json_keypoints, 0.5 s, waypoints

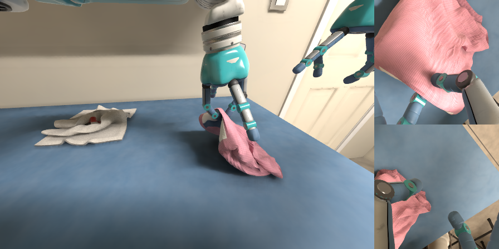R 475 -304 203, 0 0 -100, -98 -20 0, 46, tips 0 -30 123, 96 0 108, 0 29 123, -97 0 108. L 415 -71 130, 5 -24 -97, 19 -95 24, 1, tips 0 0 119, 96 0 108, 0 -14 122, -96 0 108. Base. Head 3 32. Camera 167 4 254, 85 4 -52, 5 -100 0
{"right": {"points": [474.8, -304.3, 323.1, 507.5, -297.4, 203.2, 442.5, -310.6, 203.1], "thumb": [0.0, -30.2, 123.0], "index": [96.4, 0.0, 108.2], "middle": [0.0, 29.5, 122.9], "ring": [-96.6, 0.0, 108.1]}, "left": {"points": [409.7, -42.3, 246.6, 417.3, -81.3, 132.9, 413.3, -60.9, 127.6], "thumb": [0.0, 0.4, 118.7], "index": [96.0, 0.0, 108.4], "middle": [0.0, -14.4, 121.6], "ring": [-96.4, 0.0, 108.1]}, "base": [0.0, 0.0, 0.000], "head": [0.050, 0.551]}

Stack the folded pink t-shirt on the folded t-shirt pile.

{"right": {"points": [474.8, -304.2, 323.1, 507.5, -297.3, 203.2, 442.5, -310.5, 203.1], "thumb": [0.0, -30.6, 122.7], "index": [96.5, 0.0, 108.2], "middle": [0.0, 29.4, 123.0], "ring": [-97.5, 0.0, 108.1]}, "left": {"points": [409.5, -43.5, 261.6, 416.9, -80.3, 147.2, 413.0, -61.2, 142.6], "thumb": [0.0, -7.1, 113.2], "middle": [0.0, -1.7, 115.4]}, "head": [0.048, 0.551]}
